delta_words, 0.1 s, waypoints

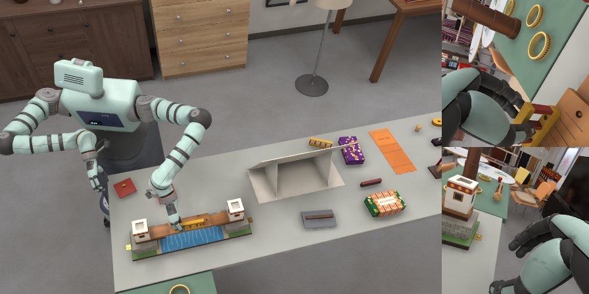R -477 1284 845, 41 89 -22, -8 -20 -98, 42, tips 13 12 104, 17 66 105, 3 67 105. L -152 1304 672, 33 94 3, -21 4 98, 16, tips 13 -25 104, 19 -53 105, 4 -53 104. Base. Camera 1445, 0 78 63, 100 0 0

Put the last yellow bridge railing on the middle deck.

R right 3 up 4 away 7 tipnear 1 ccw 1 tipleft 1 open 1t500500500i500500500m500501500 L up 4 open 24t500512501i499487500m499488501 B500500500
